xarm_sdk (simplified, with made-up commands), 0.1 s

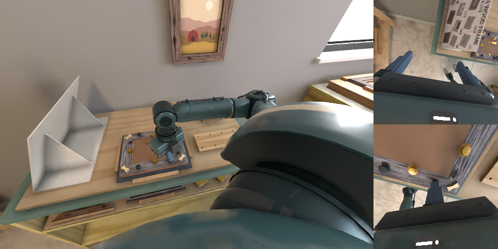R 356 -237 67, 0 0 -100, -2 -100 0, 0. L 597 253 412, 29 -19 -94, -56 -83 -1, 110. Base. Head -45 42. Camera 89 -59 521, 52 -53 -67, -71 -71 0
right.set_servo_cartesian([356.2, -236.8, 67.4, 180.0, 0.0, -1.4])
right.set_gripper_position(0)
left.set_servo_cartesian([596.8, 253.2, 412.4, -179.7, -19.9, -33.9])
left.set_gripper_position(850)
base.move(0.0, 0.0, 0.0)
head.move(-45.1, 42.1)

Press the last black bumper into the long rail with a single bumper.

right.set_servo_cartesian([356.2, -236.8, 76.4, 180.0, -0.1, -1.4])
left.set_servo_cartesian([596.4, 253.2, 413.2, -179.6, -20.0, -33.9])
base.move(0.1, 0.0, 0.0)
head.move(-44.9, 42.1)
